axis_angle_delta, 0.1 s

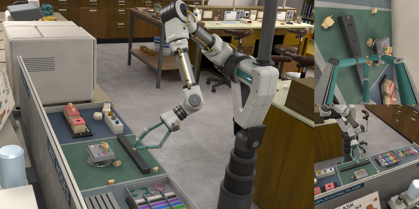R 528 7 57, 78 -2 -63, 49 -60 63, 8, tips 0 -6 197, 12 5 199, -12 5 199. Base. Camera 925 1221 784, -33 -86 -39, -94 33 8

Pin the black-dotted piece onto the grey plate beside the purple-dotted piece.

position: -0.3 0.9 0.0; rotation: -0.72 0.01 0.69 27.4; gripper: 0.0; thumb: 0.0 0.1 0.0; index: -1.4 -0.2 -0.5; middle: 1.5 -0.2 -0.5
base: 0.0 0.0 0.0
